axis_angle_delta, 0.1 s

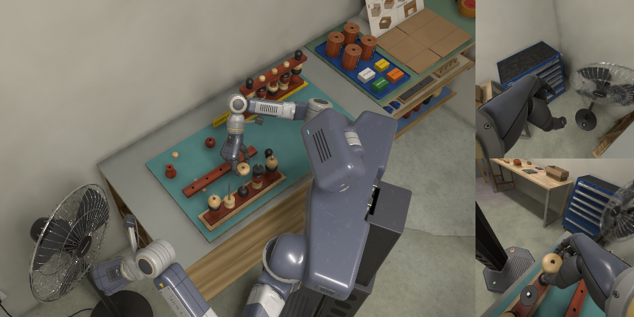R 363 -200 235, -40 7 -91, 18 98 0, 29, tips 15 16 124, 16 75 126, 6 45 63, -11 43 56, -22 42 51. L 496 383 495, 29 -29 -91, -70 -71 0, 37, tips 15 -11 124, 15 -83 126, 6 -43 74, -10 -40 66, -21 -39 59. Base. Camera 31 686 1650, 21 -53 -82, -93 -38 1

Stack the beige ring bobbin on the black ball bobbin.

right position: -0.2 0.1 -0.5; rotation: 0.19 0.38 0.90 1.1; gripper: 1.4; thumb: 0.1 1.4 -0.2; index: 0.1 -1.4 -0.2; middle: 0.0 0.0 0.0; ring: 0.0 0.0 0.0; little: 0.0 0.0 0.0
left position: 0.0 0.0 0.0; gripper: 3.7; thumb: 0.0 0.0 0.0; index: 0.0 0.0 0.0; middle: 0.0 0.0 0.0; ring: 0.0 0.0 -0.1; little: 0.0 0.0 0.0
base: 0.0 0.0 0.0
